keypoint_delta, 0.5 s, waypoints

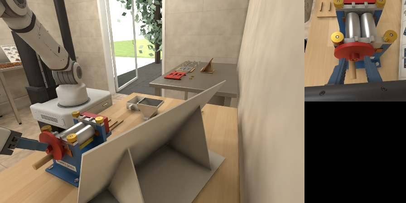R -309 263 339, 36 70 61, 90 -9 -43, 34. Base. Camera 1245, -1 39 92, 100 2 0

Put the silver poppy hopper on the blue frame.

R549409563462509513511537443
